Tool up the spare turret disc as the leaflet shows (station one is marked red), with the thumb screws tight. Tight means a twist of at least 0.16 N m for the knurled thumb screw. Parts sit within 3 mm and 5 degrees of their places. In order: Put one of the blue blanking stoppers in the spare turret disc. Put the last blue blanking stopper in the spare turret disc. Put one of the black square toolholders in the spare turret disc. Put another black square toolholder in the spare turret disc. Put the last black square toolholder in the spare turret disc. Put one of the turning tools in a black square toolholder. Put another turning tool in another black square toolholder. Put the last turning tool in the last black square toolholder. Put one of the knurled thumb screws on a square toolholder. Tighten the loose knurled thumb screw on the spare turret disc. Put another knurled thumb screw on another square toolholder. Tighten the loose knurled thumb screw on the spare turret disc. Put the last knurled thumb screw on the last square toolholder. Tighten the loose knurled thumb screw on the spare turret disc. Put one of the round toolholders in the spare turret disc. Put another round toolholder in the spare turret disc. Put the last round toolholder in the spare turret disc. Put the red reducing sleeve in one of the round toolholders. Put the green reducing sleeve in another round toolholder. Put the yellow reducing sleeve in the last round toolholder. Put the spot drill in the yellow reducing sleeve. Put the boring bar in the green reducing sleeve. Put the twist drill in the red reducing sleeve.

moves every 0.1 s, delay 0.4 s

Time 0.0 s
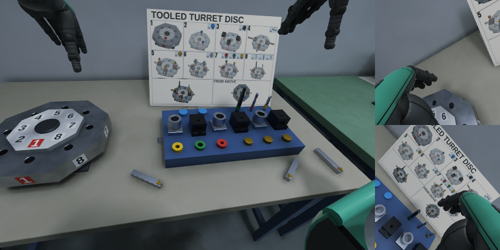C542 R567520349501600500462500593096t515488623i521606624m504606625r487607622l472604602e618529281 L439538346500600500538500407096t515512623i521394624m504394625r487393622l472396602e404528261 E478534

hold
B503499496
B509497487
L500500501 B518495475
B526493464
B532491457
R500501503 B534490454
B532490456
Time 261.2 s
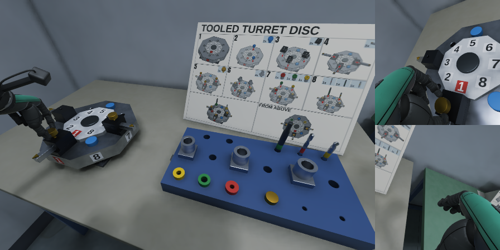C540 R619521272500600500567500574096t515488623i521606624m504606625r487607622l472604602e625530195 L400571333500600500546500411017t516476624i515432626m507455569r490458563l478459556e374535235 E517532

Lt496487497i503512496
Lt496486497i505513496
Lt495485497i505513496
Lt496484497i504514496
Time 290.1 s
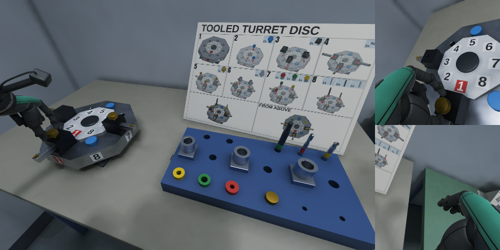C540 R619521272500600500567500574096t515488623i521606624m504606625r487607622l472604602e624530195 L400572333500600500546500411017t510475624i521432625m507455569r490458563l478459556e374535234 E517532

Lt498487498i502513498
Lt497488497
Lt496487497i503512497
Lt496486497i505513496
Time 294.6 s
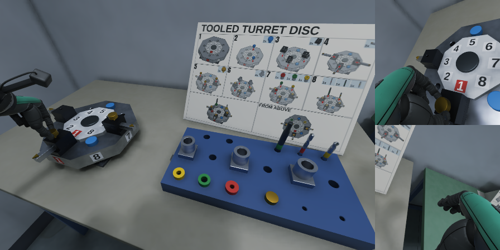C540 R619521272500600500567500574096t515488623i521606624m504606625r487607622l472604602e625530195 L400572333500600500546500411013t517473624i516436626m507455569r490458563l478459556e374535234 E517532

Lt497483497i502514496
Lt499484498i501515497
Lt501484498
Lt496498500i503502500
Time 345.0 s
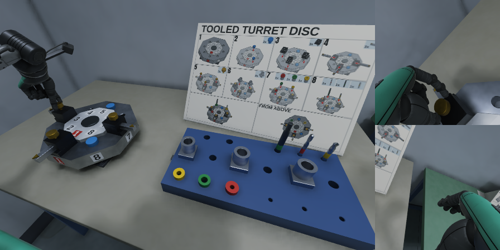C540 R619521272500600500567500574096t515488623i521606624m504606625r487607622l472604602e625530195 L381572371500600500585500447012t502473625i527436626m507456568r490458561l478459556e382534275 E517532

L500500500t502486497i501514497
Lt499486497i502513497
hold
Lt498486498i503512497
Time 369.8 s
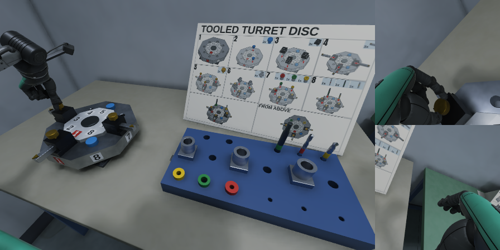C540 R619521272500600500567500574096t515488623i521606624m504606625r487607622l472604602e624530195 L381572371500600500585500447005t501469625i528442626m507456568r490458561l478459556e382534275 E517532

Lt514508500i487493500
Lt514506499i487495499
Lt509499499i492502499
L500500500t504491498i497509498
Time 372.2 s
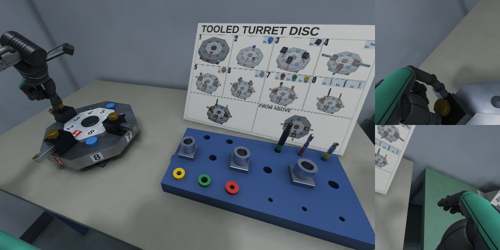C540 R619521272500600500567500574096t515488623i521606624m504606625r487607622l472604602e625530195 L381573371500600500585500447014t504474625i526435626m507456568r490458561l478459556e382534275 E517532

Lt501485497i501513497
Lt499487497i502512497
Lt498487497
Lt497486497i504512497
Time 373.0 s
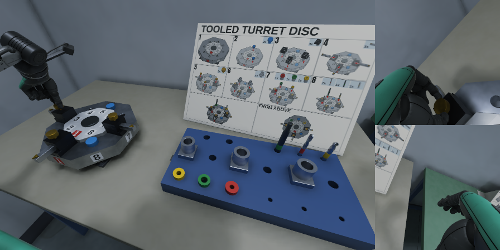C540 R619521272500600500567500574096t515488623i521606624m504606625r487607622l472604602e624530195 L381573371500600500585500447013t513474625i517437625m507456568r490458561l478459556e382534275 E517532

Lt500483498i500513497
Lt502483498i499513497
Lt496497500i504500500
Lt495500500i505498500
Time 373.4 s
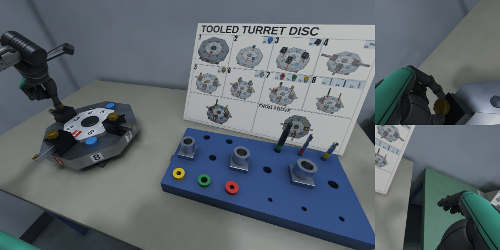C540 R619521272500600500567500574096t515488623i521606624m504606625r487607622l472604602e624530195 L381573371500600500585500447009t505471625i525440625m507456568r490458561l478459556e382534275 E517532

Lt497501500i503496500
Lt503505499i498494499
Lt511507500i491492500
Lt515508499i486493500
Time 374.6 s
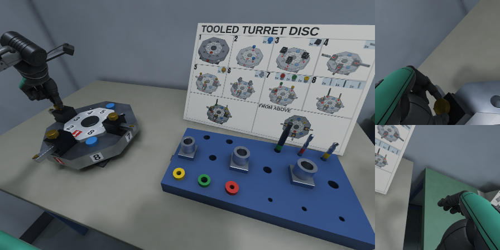C540 R619521272500600500567500574096t515488623i521606624m504606625r487607622l472604602e624530195 L381573371500600500585500447013t514474624i515437625m507456568r490458561l478459556e382535275 E517532

Lt497485497i504513496
Lt497484497i504513496
Lt498483497i503514496
Lt500483498i501514496
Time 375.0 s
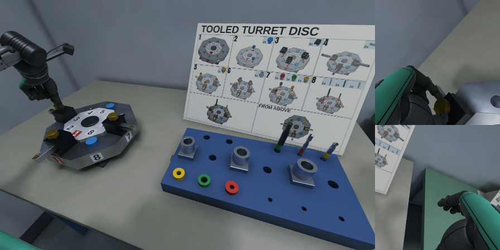C540 R619521272500600500567500574096t515488623i521606624m504606625r487607622l472604602e624530195 L381573371500600500585500447013t511474625i518437626m507456568r490458561l478459556e382534275 E517532

Lt502483498
Lt497496500i503502500
Lt496499500i505499500
Lt496501500i505498500
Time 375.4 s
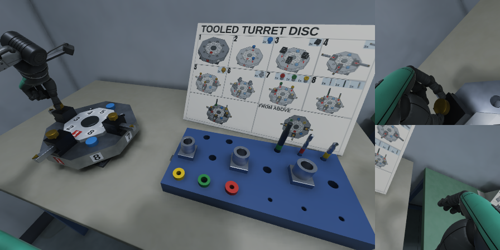C540 R619521272500600500567500574096t515488623i521606624m504606625r487607622l472604602e624530195 L381573371500600500585500447007t503470624i526441625m507456568r490458561l478459556e382534275 E517532

Lt500503500i500495500
Lt507506500i493492500
Lt513508500i487492500
Lt515506500i487495500
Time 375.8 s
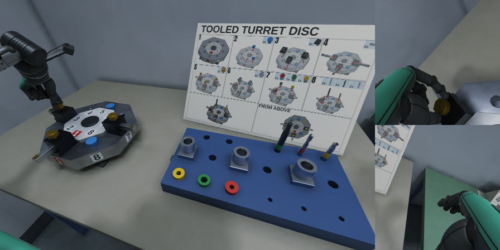C540 R619521272500600500567500574096t515488623i521606624m504606625r487607622l472604602e624530195 L381573371500600500585500447006t498469625i531441625m507456568r490458561l478459556e382535275 E517532

Lt510500499i491501499
Lt505492499i496508499
Lt502487498i500513498
Lt499486497i501513497
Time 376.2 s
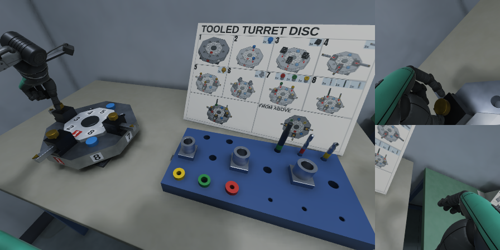C540 R619521272500600500567500574096t515488623i521606624m504606625r487607622l472604602e624530195 L381573371500600500585500447018t510476625i519432626m507456568r490458561l478459556e382535275 E517532

Li502512497
Lt498487497i503512497
Lt498486497i504512497
Lt497485497i505513496
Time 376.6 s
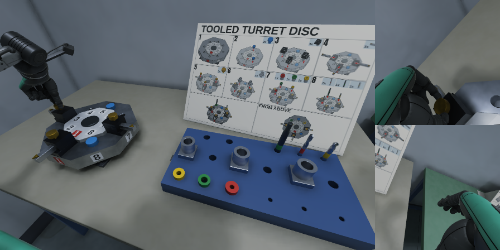C540 R619521272500600500567500574096t515488623i521606624m504606625r487607622l472604602e624530195 L381573371500600500585500447013t514474625i515437625m507456568r490458561l478459556e382535275 E517532

Lt497484497i504513496
Lt498483497i504514496
Lt499483498
Lt501483498i500513496
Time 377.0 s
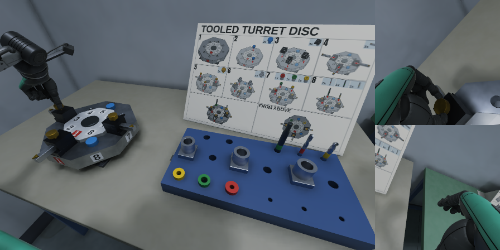C540 R619521272500600500567500574096t515488623i521606624m504606625r487607622l472604602e624530195 L381573371500600500585500447012t510474625i519438626m507456568r490458561l478459556e382535275 E517532

Lt497495500i503502500
Lt497498500i504500500
Lt496500500i505498500
Lt498501500i502497500
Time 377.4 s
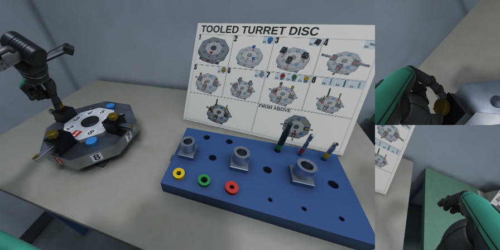C540 R619521272500600500567500574096t515488623i521606624m504606625r487607622l472604602e624530195 L381573371500600500585500447006t502470625i527442625m507456568r490458561l478459556e382534275 E517532

Lt504505499i496493500
Lt511507499i489492500
Lt515507500i486493500
Lt513503500i489498500
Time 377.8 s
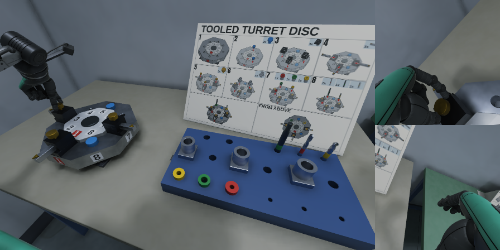C540 R619521272500600500567500574096t515488623i521606624m504606625r487607622l472604602e625530195 L381573371500600500585500447007t498470625i532440625m507456568r490458561l478459556e382535275 E517532

Lt507496499i494505499
Lt503489498i499512498
Lt502485497i501514497
L500500500t499486497i502512497
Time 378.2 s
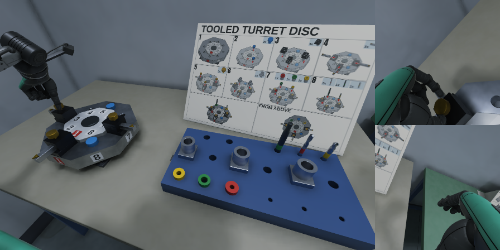C540 R619521272500600500567500574096t515488623i521606624m504606625r487607622l472604602e624530195 L381573371500600500585500447018t512477625i517432626m507456568r490458561l478459556e382535275 E517532

Lt498487497
Lt498486498i504512497
Lt497486498i504512497
Lt497485497i505513496
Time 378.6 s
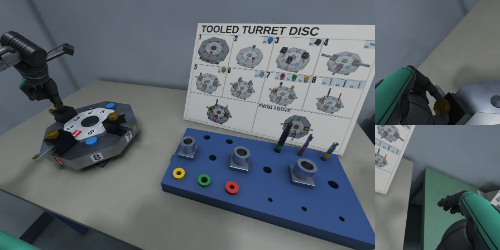C540 R619521272500600500567500574096t515488623i521606624m504606625r487607622l472604602e624530195 L381573371500600500585500447013t514474624i515437625m507456568r490458561l478459556e382535275 E517532

Lt498484497i504514496
Lt499483497i503514496
Lt500483498i500514497
hold
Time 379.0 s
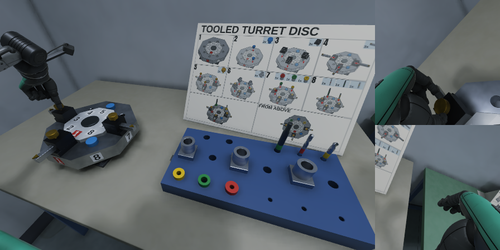C540 R619521272500600500567500574096t515488623i521606624m504606625r487607622l472604602e624530195 L381573371500600500585500447012t509473625i520438626m507456568r490458561l478459556e382535275 E517532

Lt497497500i503501500
Lt496500500i505498500
Lt496501500
Lt501504500i499494500
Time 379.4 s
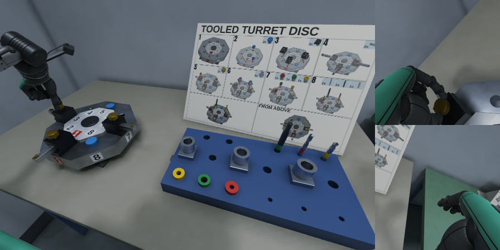C540 R619521272500600500567500574096t515488623i521606624m504606625r487607622l472604602e624530195 L381573371500600500585500447005t502469625i527442626m507456568r490458561l478459556e382535275 E517532

Lt508507500i492492500
Lt515507500i487492500
Lt514505500i487495500
Lt509499499i492502499
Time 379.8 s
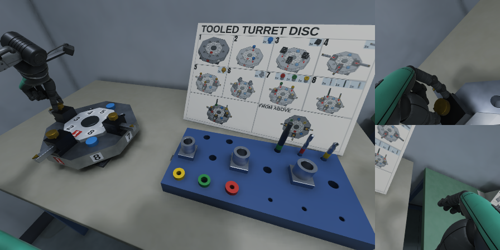C540 R619521272500600500567500574096t515488623i521606624m504606625r487607622l472604602e625530195 L381573371500600500585500447008t498470625i531439626m507456568r490458561l478459556e382535275 E517532

Lt504491498i497510498
Lt502486497i501514497
Lt499486497i502513497
Lt498487497
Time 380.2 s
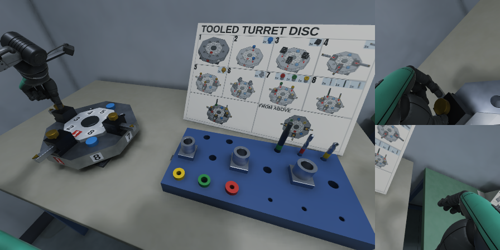C540 R619521272500600500567500574096t515488623i521606624m504606625r487607622l472604602e624530195 L381573371500600500585500447018t514476625i516432626m507456568r490458561l478459556e382535275 E517532

Li503512497
Lt497486497i503512496
Lt497485497i504513496
Lt497484498i504513497
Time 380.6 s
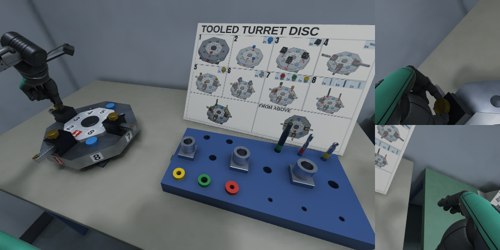C540 R619521272500600500567500574096t515488623i521606624m504606625r487607622l472604602e624530195 L381573371500600500585500447013t513474624i516437625m507456568r490458561l478459556e382535275 E517532

Lt498483498i504513497
Lt499483498i502514497
Lt501483498i500514496
Lt497496500i503502500
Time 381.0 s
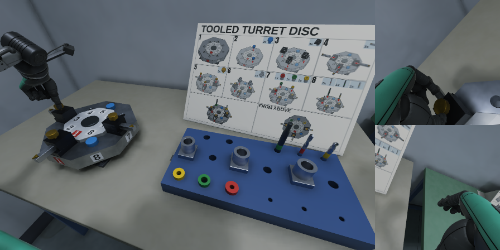C540 R619521272500600500567500574096t515488623i521606624m504606625r487607622l472604602e624530195 L381573371500600500585500447011t508473625i522438626m507456568r490458561l478459556e382535275 E517532

Lt496499500i504499500
Lt496500500i504497500
Lt499502499i501495499
Lt506506500i495493500
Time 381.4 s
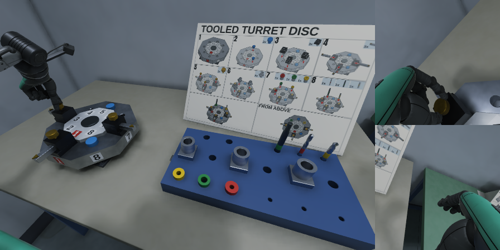C540 R619521272500600500567500574096t515488623i521606624m504606625r487607622l472604602e624530195 L381573371500600500585500447005t501469625i528443626m507456568r490458561l478459556e382534275 E517532

Lt513508500i488492500
Lt515507500i486494500
Lt511502499i490499499
Lt506494499i496506499
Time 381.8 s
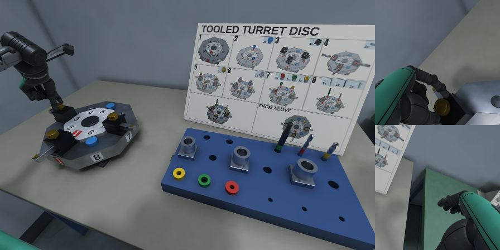C540 R619521272500600500567500574096t515488623i521606624m504606625r487607622l472604602e625530195 L381573371500600500585500447009t499471625i530438625m507456568r490458561l478459556e382535275 E517532

Lt503488498i500512498
Lt502485498i501514498
Lt499487497
Lt498487497i502512497
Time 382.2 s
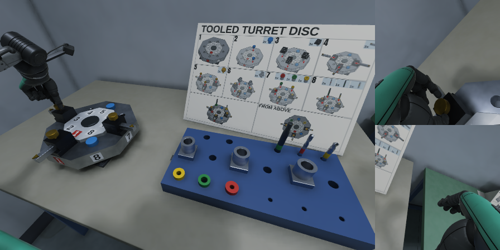C540 R619521272500600500567500574096t515488623i521606624m504606625r487607622l472604602e624530195 L381573371500600500585500447016t514476624i516434625m507456568r490458561l478459556e382535275 E517532

Lt497486497i503512496
Lt497485497i505513496
Lt497484497i505513496
Lt497483497i504513496
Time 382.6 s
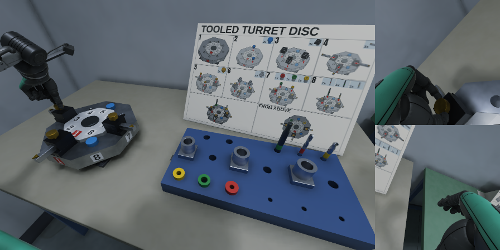C540 R619521272500600500567500574096t515488623i521606624m504606625r487607622l472604602e624530195 L381573371500600500585500447013t513474625i516437626m507456568r490458561l478459556e382535275 E517532

Li502514496
Lt500483498i500514496
hold
Lt497497500i504500500
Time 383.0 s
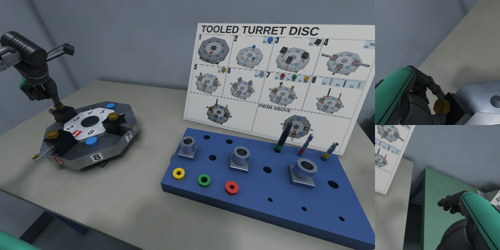C540 R619521272500600500567500574096t515488623i521606624m504606625r487607622l472604602e624530195 L381573371500600500585500447010t506472625i523439626m507456568r490458561l478459556e382535275 E517532

Lt496500500i505497500
Lt497502500i504496500
Lt502505500i498494500
L500500500t510507500i491493500
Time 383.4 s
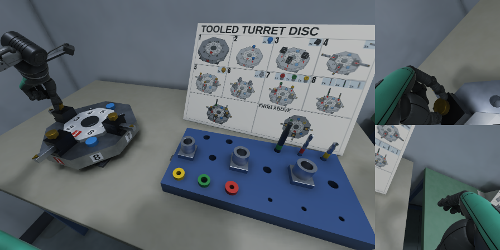C540 R619521272500600500567500574096t515488623i521606624m504606625r487607622l472604602e624530195 L381573371500600500585500447005t501469625i528443625m507456568r490458561l478459556e382534275 E517532

Lt515507499i486493500
Lt513504499i487497500
Lt508497499i493503499
Lt503490498i498510498
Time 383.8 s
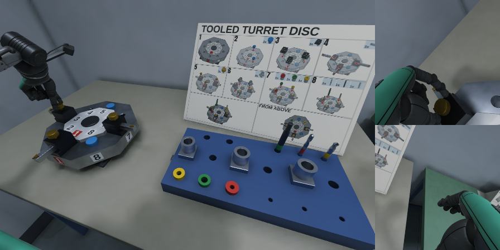C540 R619521272500600500567500574096t515488623i521606624m504606625r487607622l472604602e625530195 L381573371500600500585500447012t502473625i528436625m507456568r490458561l478459556e382535274 E517532

Lt502486498i501514498
Lt499487498i502512498
Lt498487498i502512497
Li503512496
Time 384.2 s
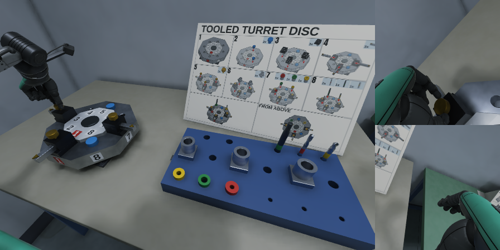C540 R619521272500600500567500574096t515488623i521606624m504606625r487607622l472604602e624530195 L381573371500600500585500447014t514475624i516436625m507456568r490458561l478459556e382535275 E517532

Lt497486497i504512496
Lt497485497i505513496
Lt497484497i504513496
Lt499483498i503513497
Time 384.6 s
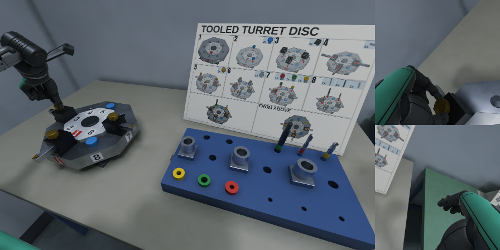C540 R619521272500600500567500574096t515488623i521606624m504606625r487607622l472604602e624530195 L381573371500600500585500447013t513474625i516437626m507456568r490458561l478459556e382535275 E517532

Lt500483498i501514497
hold
Lt497497500i503501500
Lt496500500i504498500
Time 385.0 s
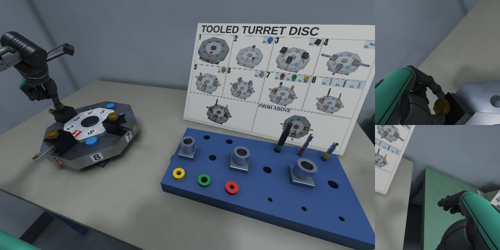C540 R619521272500600500567500574096t515488623i521606624m504606625r487607622l472604602e624530195 L381573371500600500585500447009t505472625i524439625m507456568r490458561l478459556e382535275 E517532

Lt496501500i504497500
Lt500503499i500495499
L500500500t507506500i493493500
Lt513507500i488493500
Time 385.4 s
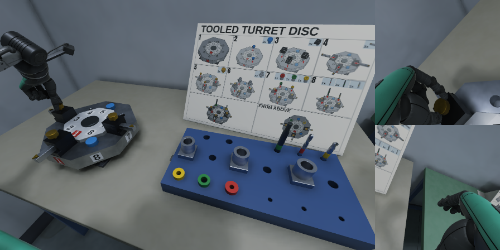C540 R619521272500600500567500574096t515488623i521606624m504606625r487607622l472604602e624530195 L381573371500600500585500447007t500470625i529441626m507456568r490458561l478459556e382534275 E517532

Lt514506500i487495500
Lt510500499i492501499
Lt505493498i496508498
Lt502487498i500513498
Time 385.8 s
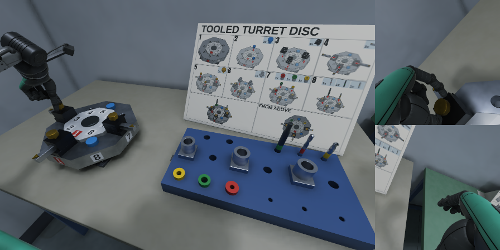C540 R619521272500600500567500574096t515488623i521606624m504606625r487607622l472604602e624530195 L381573371500600500585500447015t505475625i524434626m507456568r490458561l478459556e382535275 E517532

Lt499486498i502513498
hold
Li502512497
Lt499487497i502512496
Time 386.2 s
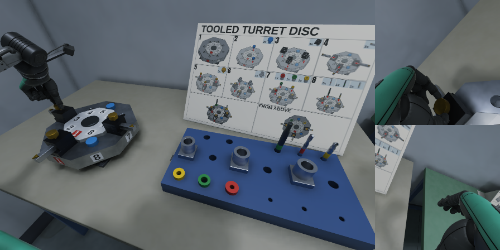C540 R619521272500600500567500574096t515488623i521606624m504606625r487607622l472604602e625530195 L381573371500600500585500447014t514475624i515436625m507456568r490458561l478459556e382535275 E517532

Lt499487497
hold
Lt499486497i502512496
hold
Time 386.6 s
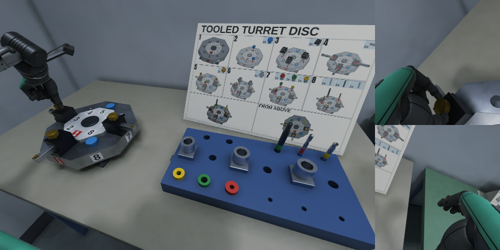C540 R619521272500600500567500574096t515488623i521606624m504606625r487607622l472604602e624530195 L381573371500600500585500447013t513474625i516437626m507456568r490458561l478459556e382535275 E517532

Li502512496
Lt500499500i502500500
Lt499501500i502497500
Lt499503500i502495500
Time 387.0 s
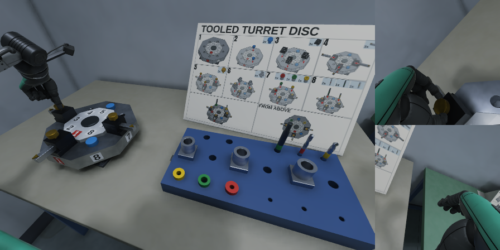C540 R619521272500600500567500574096t515488623i521606624m504606625r487607622l472604602e624530195 L381573371500600500585500447012t511474625i518437625m507456568r490458561l478459556e382535275 E517532

hold
Lt501502500i498497500
Lt504501500i496499500
Lt506501500i495499500
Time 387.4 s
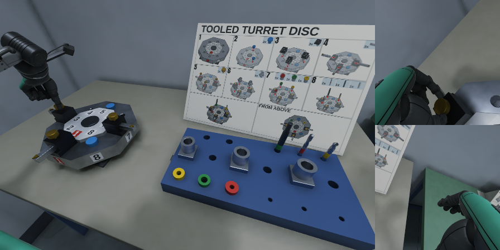C540 R619521272500600500567500574096t515488623i521606624m504606625r487607622l472604602e624530195 L381573371500600500585500447015t510475625i521435626m507456568r490458561l478459556e382535275 E517532

Lt504499500i496501500
Lt502494499i498506499
Lt501488498i500512498
Lt501485497i501514497
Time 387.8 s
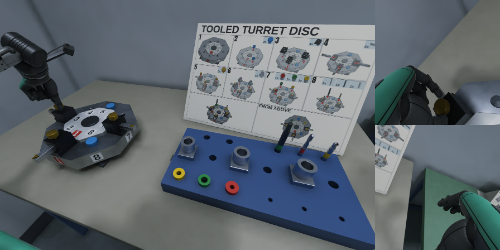C540 R619521272500600500567500574096t515488623i521606624m504606625r487607622l472604602e625530195 L381573371500600500585500447019t513477625i517432626m507456568r490458561l478459556e382535275 E517532

Lt498487497i502512497
Li502512497m500500501
hold
Lt499487497i502512497
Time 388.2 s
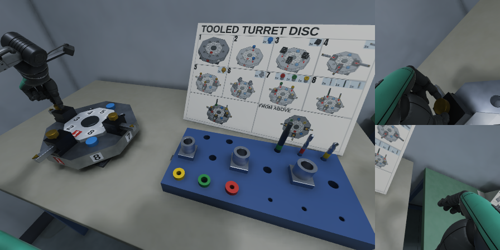C540 R619521272500600500567500574096t515488623i521606624m504606625r487607622l472604602e624530195 L381573371500600500585500447013t515474625i515436625m507456568r490458561l478459556e382535275 E517532

hold
hold
Li502512497
hold
